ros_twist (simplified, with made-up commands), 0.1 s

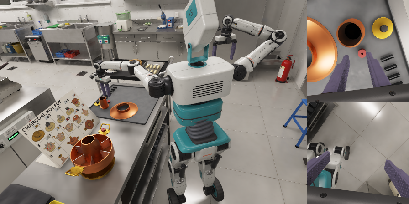R 299 -309 329, 0 0 -100, 0 -100 0, 128. L 533 554 93, -2 0 -100, 74 68 -1, 39. Base. Camera -797 431 859, 81 -15 -57, -24 -97 -8

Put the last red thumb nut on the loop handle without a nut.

right_twist: {linear: {x: 0.000, y: 0.000, z: 0.000}, angular: {x: 0.00, y: 0.00, z: 0.00}}
right_gripper: {position: 0.128}
left_twist: {linear: {x: 0.033, y: -0.001, z: -0.084}, angular: {x: -0.04, y: 0.01, z: 0.14}}
left_gripper: {position: 0.039}
cmd_vel: {linear: {x: 0.000, y: 0.000}, angular: {z: 0.00}}
